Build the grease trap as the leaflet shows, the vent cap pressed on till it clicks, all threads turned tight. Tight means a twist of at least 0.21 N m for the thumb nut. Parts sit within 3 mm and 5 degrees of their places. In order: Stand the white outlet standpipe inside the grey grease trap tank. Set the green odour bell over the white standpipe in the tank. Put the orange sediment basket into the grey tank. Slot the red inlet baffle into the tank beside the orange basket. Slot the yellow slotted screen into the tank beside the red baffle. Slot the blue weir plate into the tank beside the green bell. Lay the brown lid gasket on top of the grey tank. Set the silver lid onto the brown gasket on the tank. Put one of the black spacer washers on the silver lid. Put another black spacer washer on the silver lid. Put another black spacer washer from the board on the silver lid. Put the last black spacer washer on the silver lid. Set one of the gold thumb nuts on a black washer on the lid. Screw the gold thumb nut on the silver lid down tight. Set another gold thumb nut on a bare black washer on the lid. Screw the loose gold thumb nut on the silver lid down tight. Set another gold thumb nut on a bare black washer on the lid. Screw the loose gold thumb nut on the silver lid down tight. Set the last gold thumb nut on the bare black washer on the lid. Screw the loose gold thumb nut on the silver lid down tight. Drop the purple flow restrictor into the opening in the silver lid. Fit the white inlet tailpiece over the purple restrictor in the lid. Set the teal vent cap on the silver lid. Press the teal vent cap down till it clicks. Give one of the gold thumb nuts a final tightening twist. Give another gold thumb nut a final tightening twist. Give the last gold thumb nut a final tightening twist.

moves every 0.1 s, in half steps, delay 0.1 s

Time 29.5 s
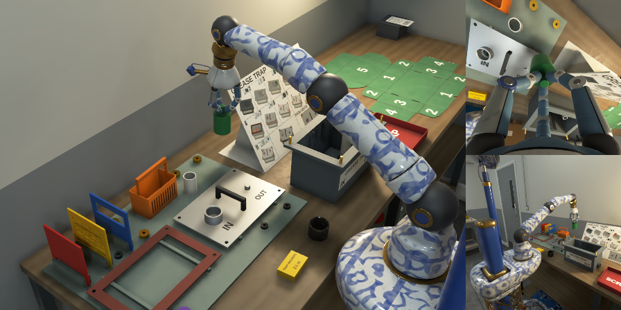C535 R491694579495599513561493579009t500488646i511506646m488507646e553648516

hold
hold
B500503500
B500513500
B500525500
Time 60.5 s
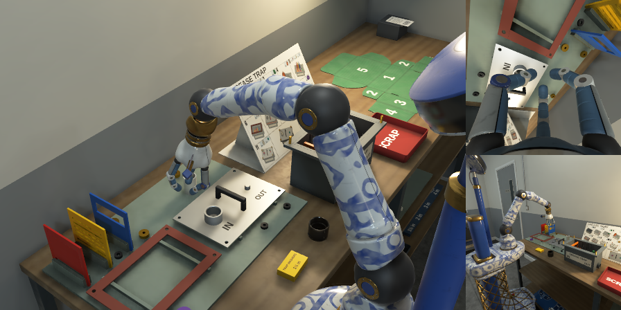C535 R469710510478597506425479562026t500479646i518510647m482510646e539621454

R422502469496544508500
R408500462492554510500
R400500458491560511500
R399500461492560513500
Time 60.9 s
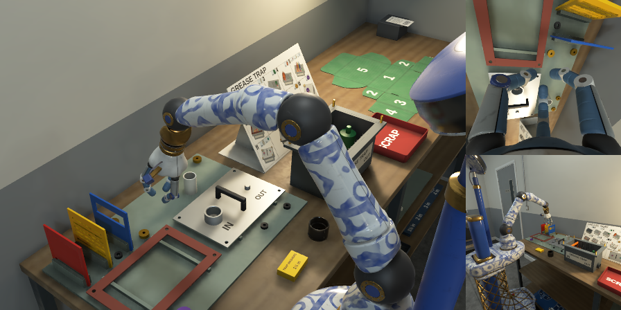C535 R452710503475596510452479585026t500479646i518510647m482510646e531624451

R401500459491560516500
R400500458490560517500
R397500457488560518500
R398500459488560518500
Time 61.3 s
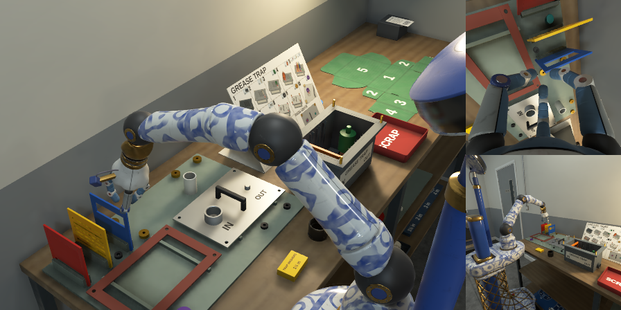C535 R429711494471595515497483598026t500479646i518510647m482510646e518631445

R401500459488560518500
R401500459490560517500
R399502461489558515500
R407508465489552515500
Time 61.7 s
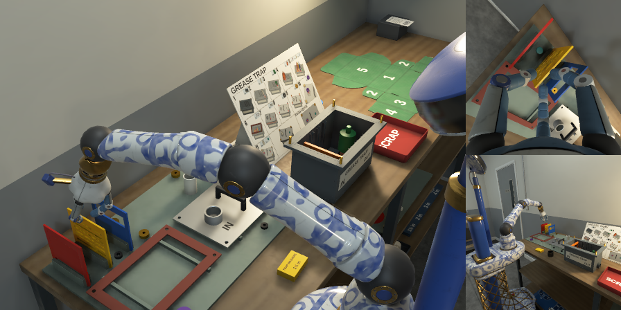C535 R407711486469593521541493591026t500479646i518510647m482510646e503644439

R439526479494534512500
R469540495
R488526501500502503500
R497510502
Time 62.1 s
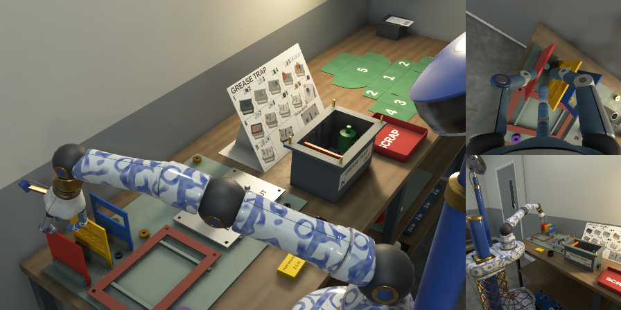C535 R396716482468592524559500581026t500479646i518510647m482510646e493663439

hold
hold
hold
hold
R500516503
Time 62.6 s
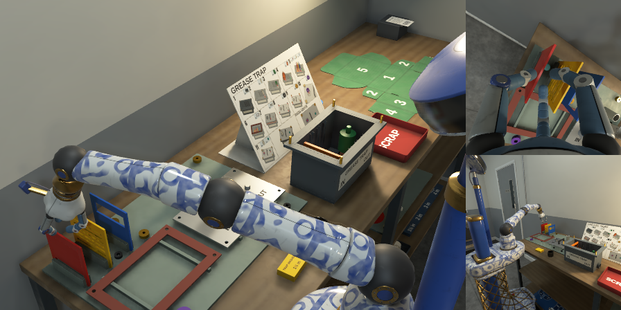C535 R396717482467591524559500581026t500479646i518510647m482510646e493664440

R498532504500502500500
R500538503
R501532502
R500526500
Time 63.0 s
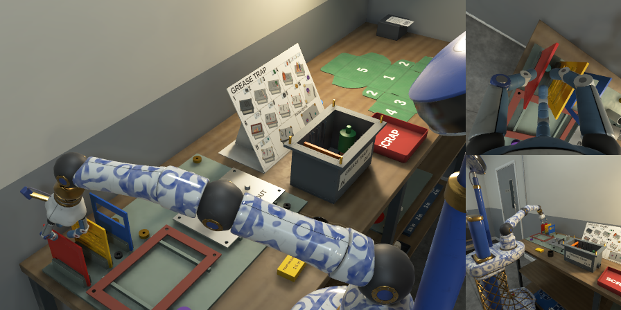C535 R395722482468591524560500580026t500479646i518510647m482510646e493665439

R500522500
R500514500
hold
hold
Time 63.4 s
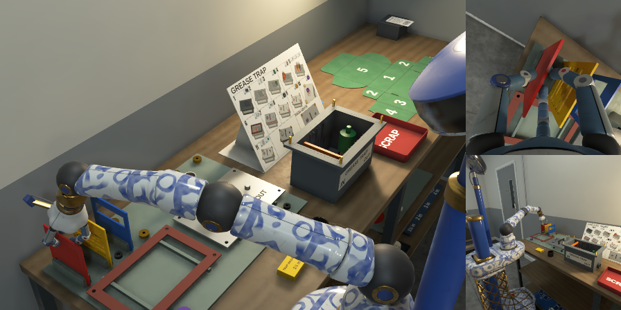C535 R396727482468591524560500580026t500479646i518510647m482510646e492665439

Rt500503500i497499500m502499500
Rt500505500i495498500m503498500
Ri495497500m503498501
Rt500505500i495497500m504498500
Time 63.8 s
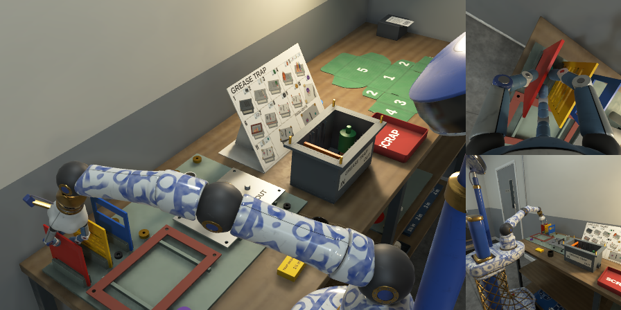C535 R396727482467591524560500580020t500483647i515509647m484509646e492665439

Rt500505500i495497500m504498500
Rt500505500i495497500m505498500
Rt500505500i495497500m504498500
Rt500499500i499499499m504497500
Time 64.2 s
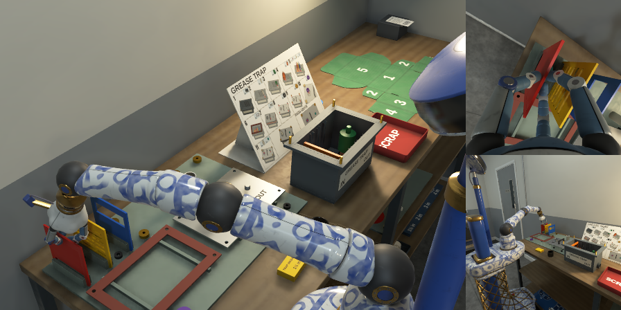C535 R396727482467591524560500580009t500488647i510506648m488507647e492665439

Rt500499500m505497500
Rm505497499
Rm506496499
Rt500505498i496497498m505497497
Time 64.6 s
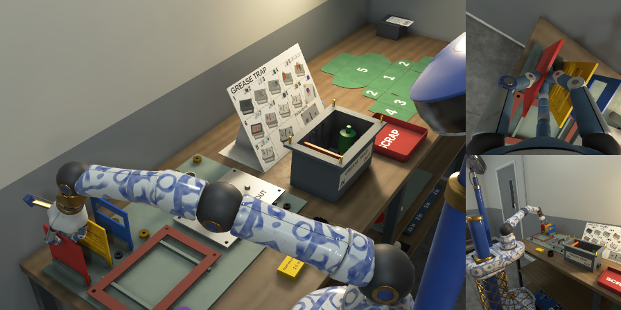C535 R396727482467591524560500580007t500486647i509506647m492505647e492665439

Rt500511494i488493493m511493492
Rt500517491i482489488m517489486
Rt500517491i482489487m518488486
Ri483490488
hold
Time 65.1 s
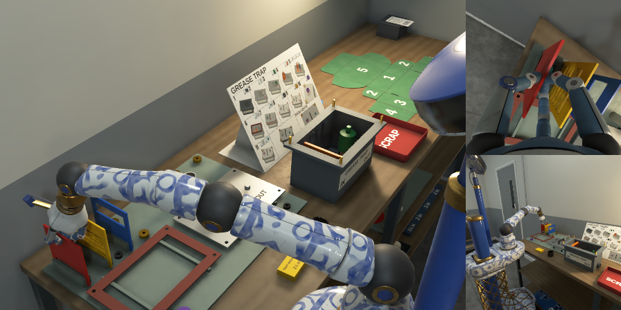C535 R395727482467591524560500580001t500489646i506504645m495504645e492665439

hold
R500482500
R502462499
R504448499
R509436499
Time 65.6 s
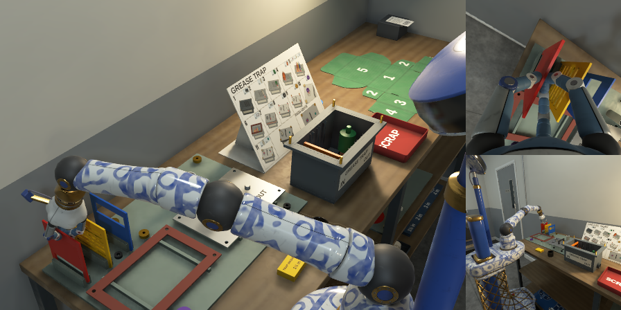C535 R396722482467591524560500580001t500489646i506504645m495504645e493665439

R521422495
R530406491
R535398488
R536398489
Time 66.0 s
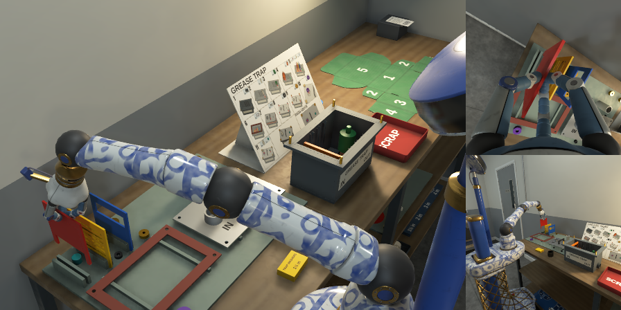C535 R400704481467591524560500580001t500489646i506504645m495504645e496656438

R539398490
R543400495
R556412507
R569430522
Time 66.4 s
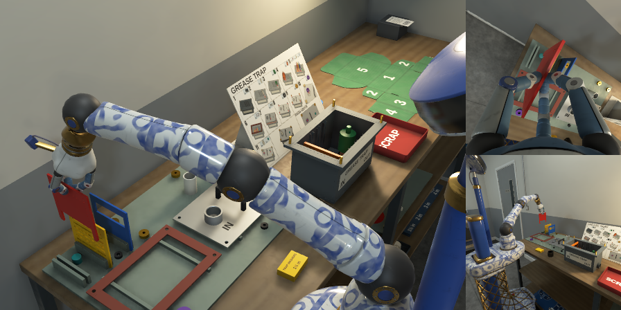C535 R409683479467591524560500580001t500489646i506504645m495504645e503644436

R582458538
R589482550
R593494557
R593498557
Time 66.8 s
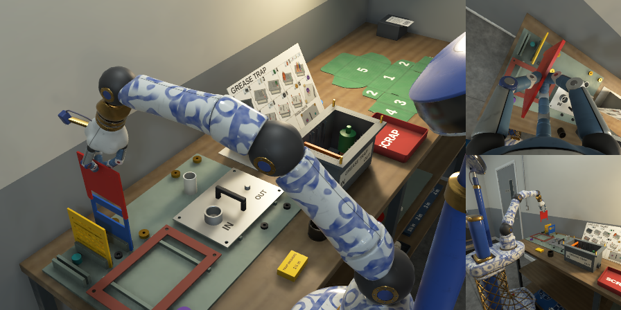C535 R427675488467591524560500580001t500489646i506504645m495504645e517628435

R592498558
R592498558
R592500558
R593500560
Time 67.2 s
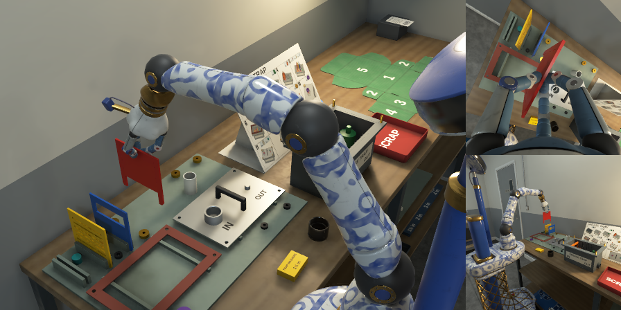C535 R447675501467591524560500580001t500489646i506504645m495504645e531619436

R590498559
R592498558
R591500556
R592500558
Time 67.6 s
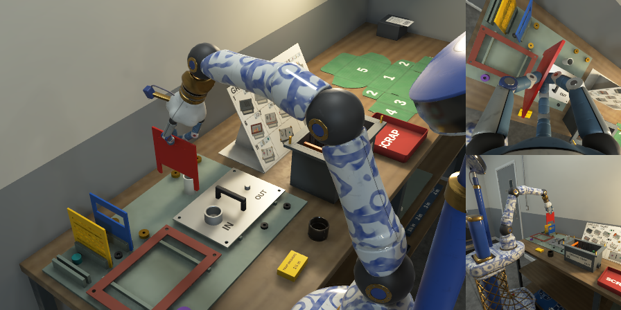C535 R467675513467591524560500580001t500489646i506504645m495504645e541615438

R592500558
R593498560500502497500
R592498558
R591498556
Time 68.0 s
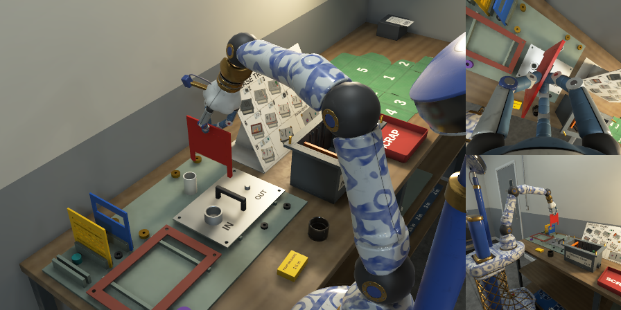C535 R487675526468592524560500580001t500489646i506504645m495504645e548613440

R592500558
R592500558
R591500556
R592500558500502500500
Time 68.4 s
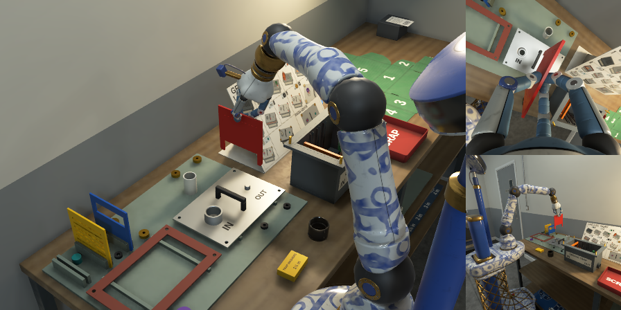C535 R507675538468592524560500580001t500489646i506504645m495504645e552614445

R592500558
R592500558
R590498559
R593500560
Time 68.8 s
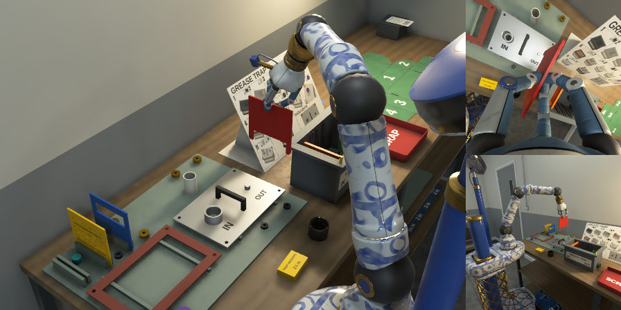C535 R527675551468592524561500579001t500489646i506504645m495504645e554616453

R592500558
R592500558
R591500556
R592500558
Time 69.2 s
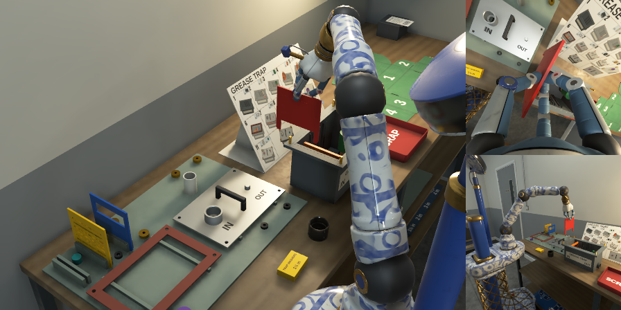C535 R547675564468592524561501579001t500489646i506504645m495504645e558622466

R592500558
R589502557502502499500
R578514553
R566530546
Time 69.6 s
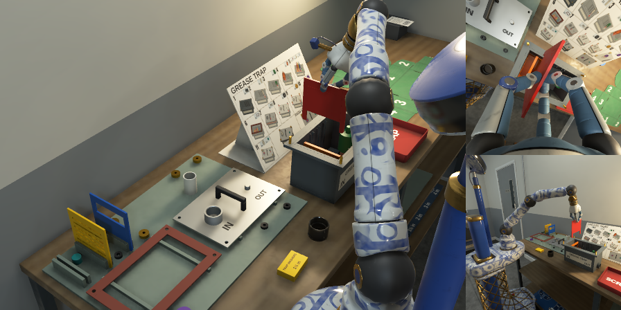C535 R566675576468592524561500579001t500489646i506504645m495504645e567633481

R538544530
R512548511
R498530501
hold
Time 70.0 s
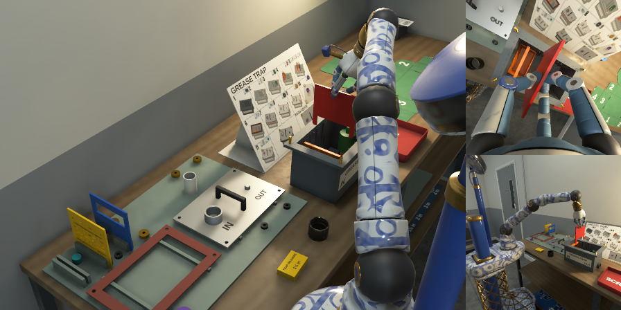C535 R573685581468592524561500579001t500489646i506504645m495504645e573641488

hold
hold
hold
hold
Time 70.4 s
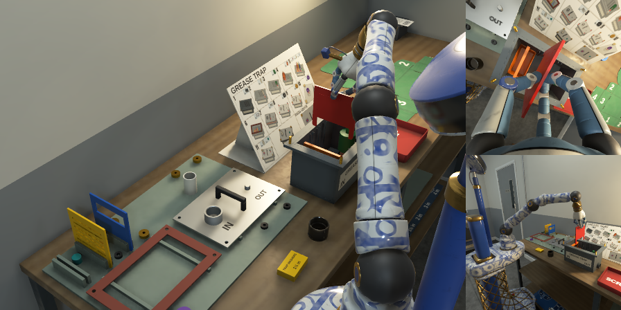C535 R573685581468592525561500579001t500489646i506504645m495504645e573641488

R500502500
R502506499498498501500
R502510499
R502510499498498501500
R500508500498498501500
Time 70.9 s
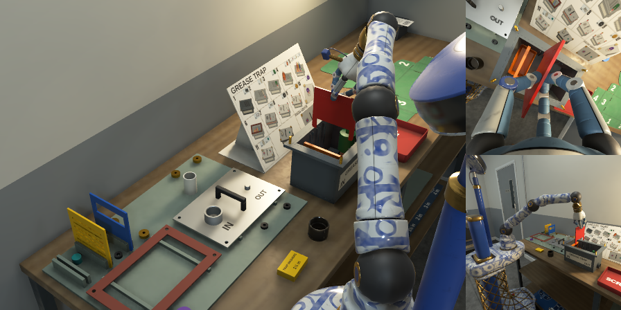C535 R573686581468592524561501579001t500489646i506504645m495504645e573641488

R500510500497498502500
R503510500
R502510499500500503500
R499510498500498503500
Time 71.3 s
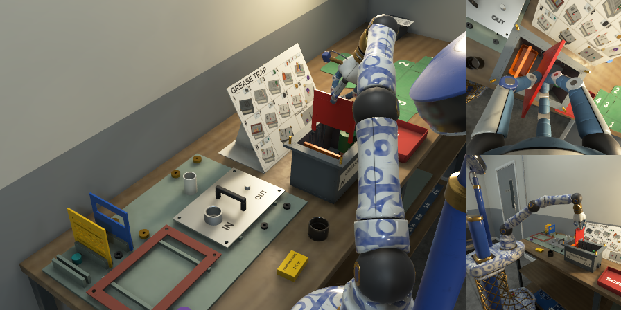C535 R573689581466592522560503580001t500489646i506504645m495504645e574643490

R500510500
R501510502
R500508500
R499510498
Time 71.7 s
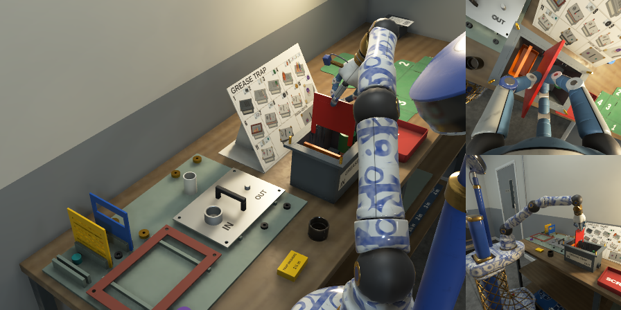C535 R574691581465591521559504581001t500489646i506504645m495504645e574643490

R499510498
R500510500
R500510500
R500508500
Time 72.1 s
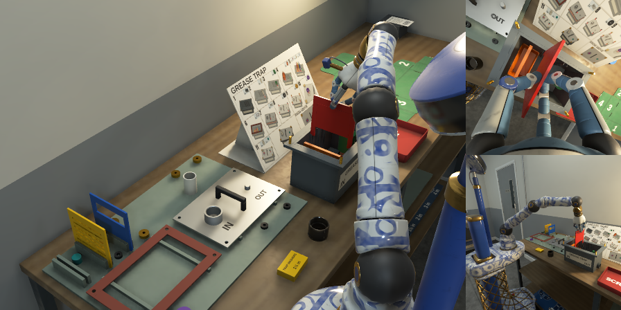C535 R573693581465591521559504581001t500489646i506504645m495504645e574643489

hold
hold
hold
R502520499
R502540499
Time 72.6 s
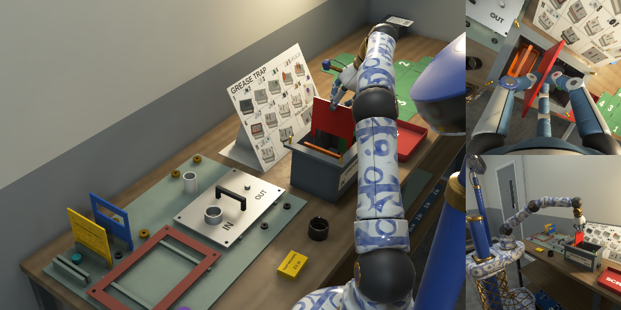C535 R573694581465591521559504581001t500489646i506504645m495504645e574643489

R500550500e485504503
R500554500
R499556498
R502554499500502500500
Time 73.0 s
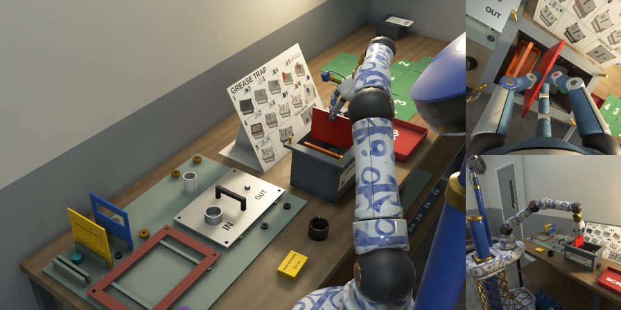C535 R573705581465591521559504581001t500489646i506504645m495504645e571643490

R502554499
R500554500
R500554500
R502550499
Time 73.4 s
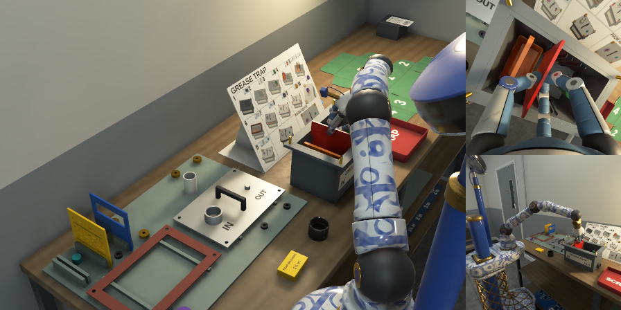C535 R573717581465591521560504580001t500489646i506504645m495504645e571645491

R502536499
R499522498
R500510500
R500502500
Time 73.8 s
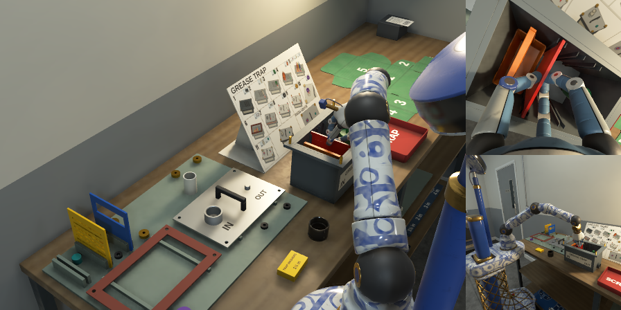C535 R574725581465591521560504580001t500489646i506504645m495504645e571647493

hold
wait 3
R500502500
R500506500
R498508501
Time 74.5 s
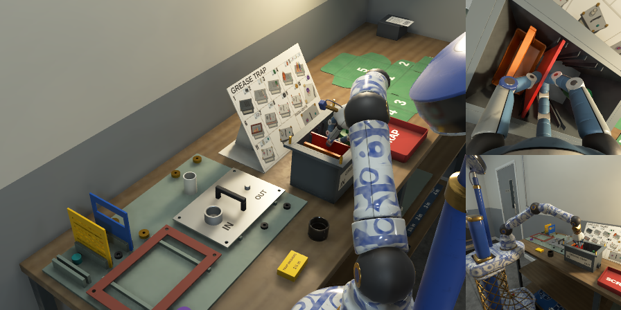C535 R574726581465591521560504580001t500489646i506504645m495504645e571647493

R498506501
R500506500
R500508500
R500500500
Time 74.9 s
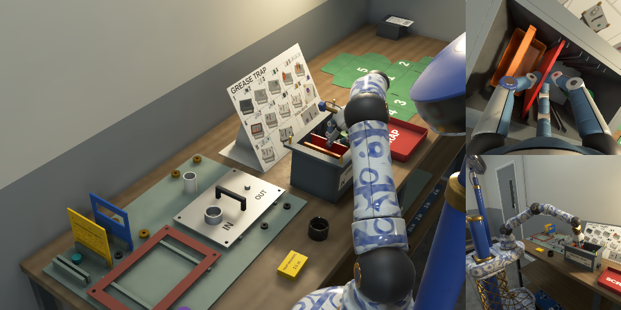C535 R573727581465591521560504580001t500489646i506504645m495504645e571648493

hold
R500500500
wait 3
Rt500513493i486491491m514491490
Rt500505498i495497497m506496497
Rt500499500i501500500m499500500
Rt500499500i501500500m499500500
Rt500499499i501501499m499501499
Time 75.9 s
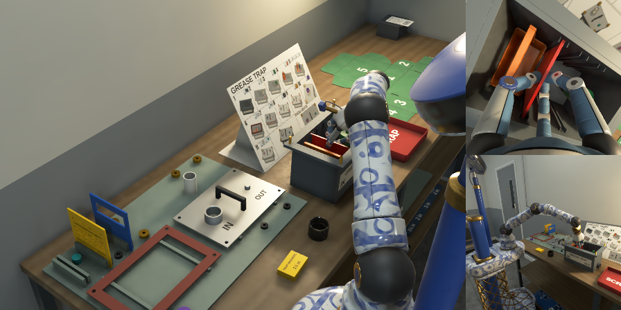C535 R574727581465591521560504580004t500487647i508505646m494505646e571648493

Rt500498499i502501499m498501499
Rt500495500i504502500m494503500
Ri505502501m492503501
Rt500498500i505502501
Ri504501501
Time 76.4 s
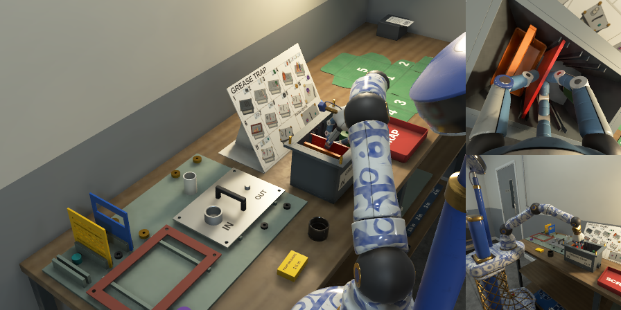C535 R573727581465591521560504580013t500482647i511507645m489508646e571648493

hold
hold
R500476500t500497500i503502500m497501500
R500450500
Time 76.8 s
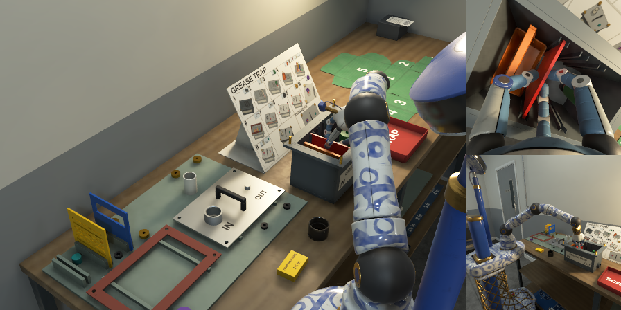C535 R573727581465591521560504580018t500482646i515508646m485509646e571648493

R499434498
R493432493
R465444481
R434462468
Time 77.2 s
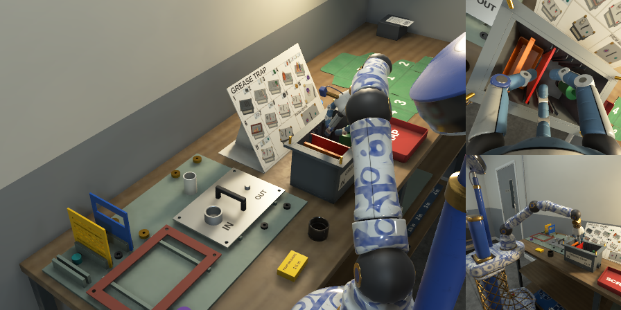C535 R572713580465591521560504580024t500480646i517510646m483510646e570644490

R413476456500500497500
R408486452
R405492452
R402492451
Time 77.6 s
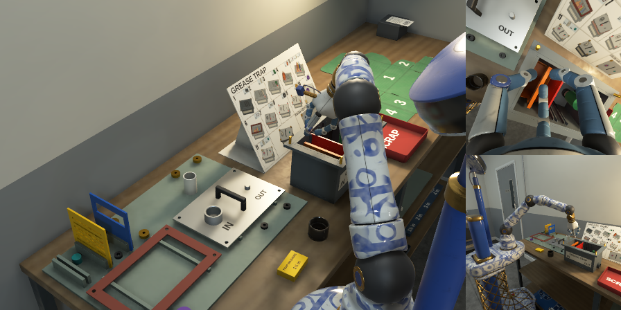C535 R554709571466592522560503580024t500479646i517510646m483510646e561633480

R401492449499498498500
R402490451
R404490453497500500500
R402492451497500500500
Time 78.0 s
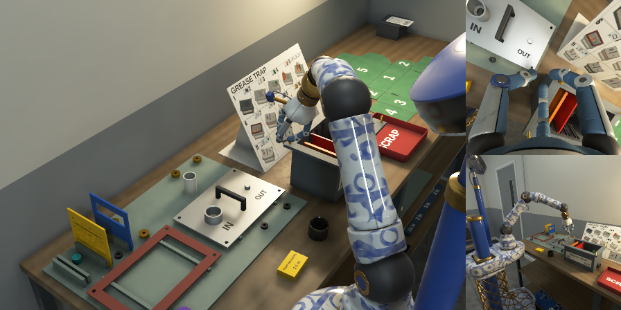C535 R532707560467592522559502580024t500479646i517510646m483510646e553626470

R404494450499500498500
R404494450
R404496453
R402498451499500498500
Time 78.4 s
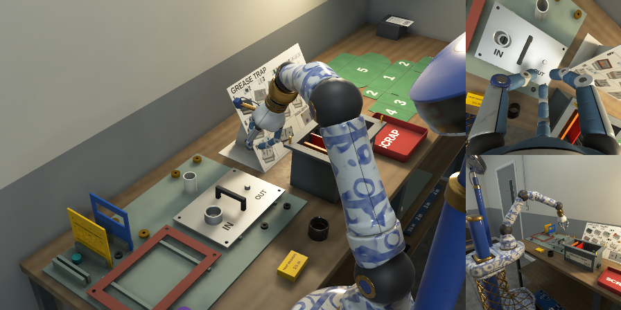C535 R511706549468592521560502580024t500479646i517510646m483510646e546622461

R402500451
R404500450e462502470
R402500451
R405500452499498498500
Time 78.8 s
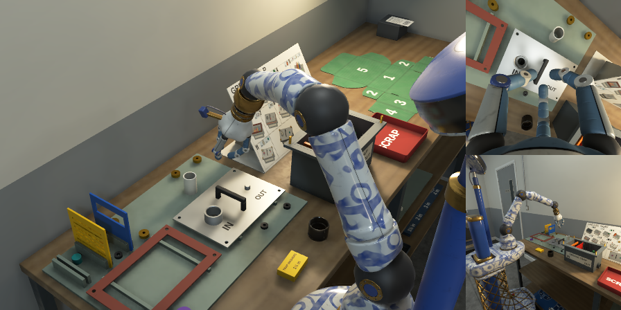C535 R490706539469593521560502580024t500479646i517510646m483510646e539621454

R404500450
R405500452
R402502451500500500500
R402504451
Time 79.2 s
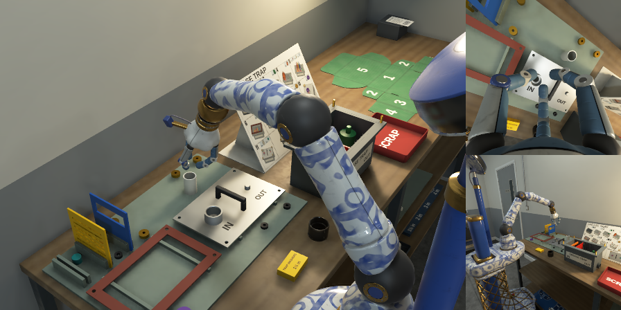C535 R469706528470593521559501580024t500479646i517510646m483510646e530624449

R404506453500500500500
R404508450
R404508450502500499500
R405508452
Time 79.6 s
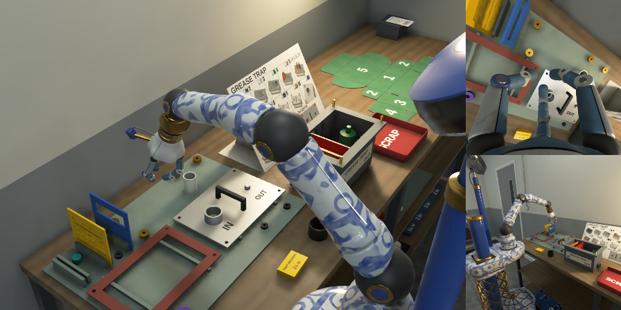C535 R448707518471593521560501580024t500479646i517510646m483510646e520629446

R402508451500500500500
R405508452
R402508451500500500500
R402508451
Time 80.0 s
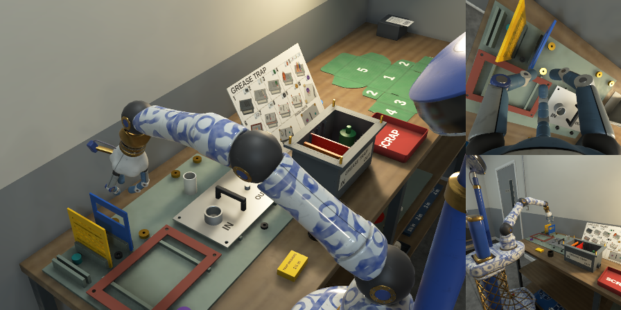C535 R427709507472594521560500580024t500479646i517510646m483510646e509638443

R407510455500498500500
R414516457
R444530476
R474540491
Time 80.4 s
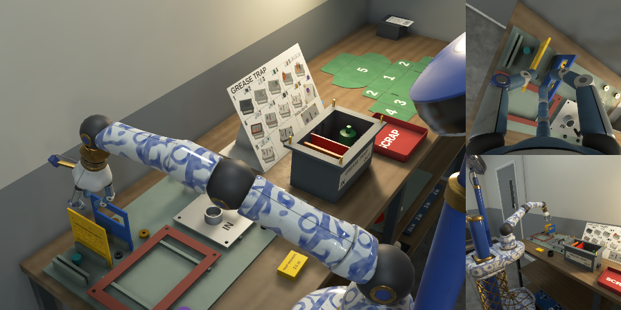C535 R409713497473594521559499580024t500479646i517510646m483510646e498656445

R493526500498500501500
hold
hold
hold
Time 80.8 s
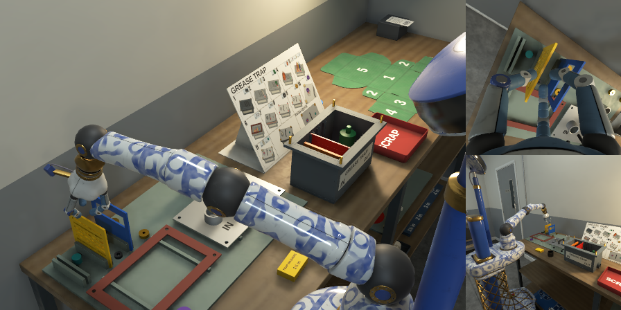C535 R407717497473594520560500580024t500479646i517510646m483510646e496662446

hold
R500500500
R500508500
R500522500
R500532503501500502500
